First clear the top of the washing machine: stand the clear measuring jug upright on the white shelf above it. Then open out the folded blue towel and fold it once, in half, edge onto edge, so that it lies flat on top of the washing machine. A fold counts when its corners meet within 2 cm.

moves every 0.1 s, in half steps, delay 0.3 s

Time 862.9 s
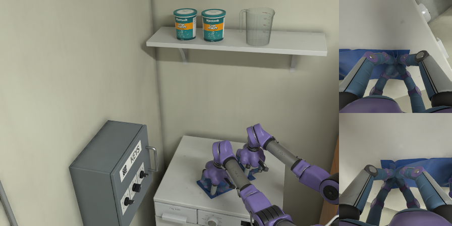C531 R579796598491598519406485530004t500486674i511500673m500510673r491498672 L536802575488598517474513404015t500518675i516500674m500483674r485500674

L501502497501500497500t500499500i498500500
Lt500498500r502500500
L501500497502500499500i498500499m500502499
Lt500498499i498500499r502500499
Lt500498499i497500499m500502499
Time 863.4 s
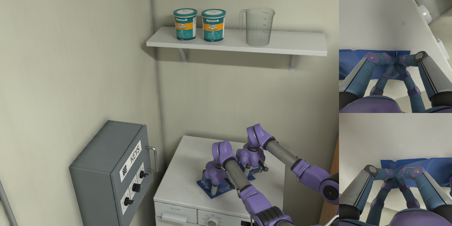C531 R579796598491598519406485530004t500486674i511500673m500510673r491498672 L537802575490598518474515405011t500516675i514500674m500486674r487500674

hold
hold
L500498500
L500488500501502497500
L500478500502502495500r502500500
L500472500503502494500
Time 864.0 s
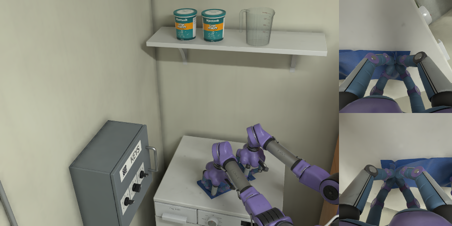C531 R579796598491598519406485530004t500486674i511500673m500510673r491498672 L537802574490598518474515405009t500515675i513499674m500486674r488500673

L500476500503500494500
Lm500502500
L498496501
hold
Lt500498499i497501499r502499499
